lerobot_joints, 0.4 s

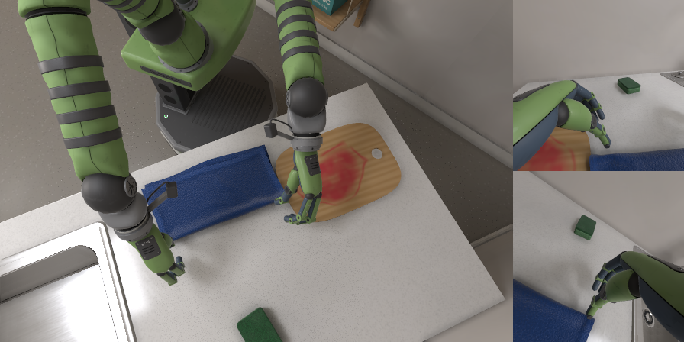R joints 44 4 -18 105 3 25 -21, 335 -748 53, -8 9 -99, 68 -72 -12, 32, tips 15 17 147, 23 65 144, 6 65 143. L joints -50 85 18 30 -23 30 30, 532 -567 59, -19 -49 -85, -79 59 -16, 32, tips 15 -17 147, 23 -65 144, 6 -65 144. Torso joints 402. Camera 543 -746 777, -14 31 -94, 93 38 -1
{"right_j1.pos": 44.3, "right_j2.pos": 3.7, "right_j3.pos": -17.7, "right_j4.pos": 104.8, "right_j5.pos": 2.8, "right_j6.pos": 24.8, "right_j7.pos": -20.7, "right_grip.pos": 27, "right_thumb_x.pos": 15.0, "right_thumb_y.pos": 17.3, "right_thumb_z.pos": 146.8, "right_index_x.pos": 22.9, "right_index_y.pos": 64.7, "right_index_z.pos": 143.6, "right_middle_x.pos": 5.8, "right_middle_y.pos": 64.7, "right_middle_z.pos": 143.5, "left_j1.pos": -50.2, "left_j2.pos": 84.7, "left_j3.pos": 17.8, "left_j4.pos": 30.2, "left_j5.pos": -23.3, "left_j6.pos": 30.1, "left_j7.pos": 30.2, "left_grip.pos": 27, "left_thumb_x.pos": 14.8, "left_thumb_y.pos": -17.3, "left_thumb_z.pos": 146.7, "left_index_x.pos": 22.9, "left_index_y.pos": -64.6, "left_index_z.pos": 143.6, "left_middle_x.pos": 6.2, "left_middle_y.pos": -64.9, "left_middle_z.pos": 143.6, "t1.pos": 402.4}

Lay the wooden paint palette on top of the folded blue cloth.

{"right_j1.pos": 45.4, "right_j2.pos": -3.0, "right_j3.pos": -19.2, "right_j4.pos": 103.7, "right_j5.pos": 5.0, "right_j6.pos": 30.5, "right_j7.pos": -25.7, "right_grip.pos": 27, "right_thumb_x.pos": 14.9, "right_thumb_y.pos": 17.8, "right_thumb_z.pos": 146.8, "right_index_x.pos": 22.8, "right_index_y.pos": 64.5, "right_index_z.pos": 143.5, "right_middle_x.pos": 5.8, "right_middle_y.pos": 64.8, "right_middle_z.pos": 143.4, "left_j1.pos": -48.7, "left_j2.pos": 82.6, "left_j3.pos": 13.0, "left_j4.pos": 31.4, "left_j5.pos": -29.2, "left_j6.pos": 19.1, "left_j7.pos": 23.3, "left_grip.pos": 27, "left_thumb_x.pos": 14.7, "left_thumb_y.pos": -17.6, "left_thumb_z.pos": 146.7, "left_index_x.pos": 22.7, "left_index_y.pos": -64.8, "left_index_z.pos": 143.4, "left_middle_x.pos": 6.3, "left_middle_y.pos": -65.5, "left_middle_z.pos": 144.1, "t1.pos": 402.4}
